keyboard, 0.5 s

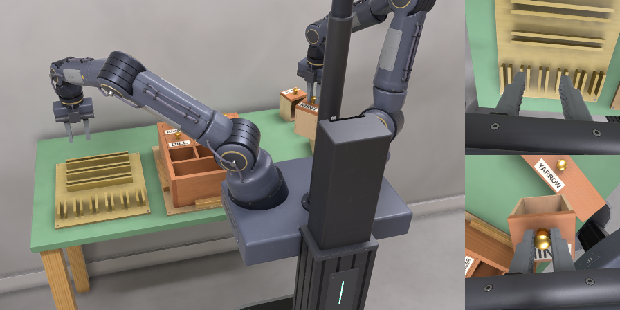R 259 880 1498, 1 100 0, 80 0 -60, 18. L -465 942 1372, 0 100 0, 97 0 24, 40. Base. Camera 1147, 0 59 81, 100 0 0

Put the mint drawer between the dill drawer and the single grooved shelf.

R> a118 s22 q14 x18
